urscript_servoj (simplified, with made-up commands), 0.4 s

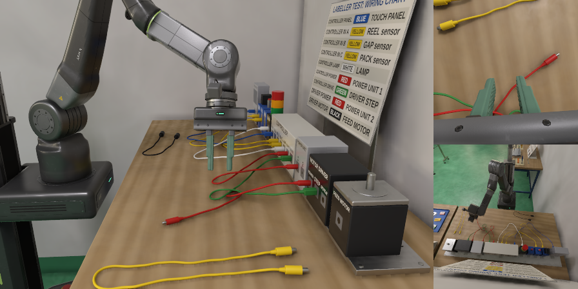R joints 23 37 83 -22 57 87, 506 -329 975, -5 -33 -94, -99 14 0, 28. Torso joints 432. Base. Camera 455 -1025 1242, 6 95 -30, 100 -7 -1
servoj([0.3941, 0.6424, 1.4465, -0.3923, 0.9991, 1.5213])
rq_move(189)
set_torso([0.432])
set_base([0.000, 0.000, 0.0000])

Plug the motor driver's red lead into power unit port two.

servoj([0.4413, 0.6935, 1.4605, -0.3656, 1.1280, 2.0707])
